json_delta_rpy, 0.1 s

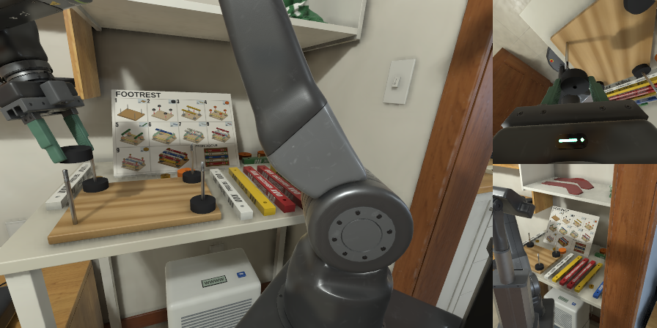R 510 161 165, -35 -19 -92, 45 -89 1, 52. Base. Camera 12 324 286, 54 -79 -30, -82 -58 4

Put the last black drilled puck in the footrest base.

{"arm": {"position": {"x": 0.7, "y": 4.5, "z": -0.6}, "rotation": {"roll": -0.2, "pitch": 0.0, "yaw": -0.3}, "grip": 0.39}}
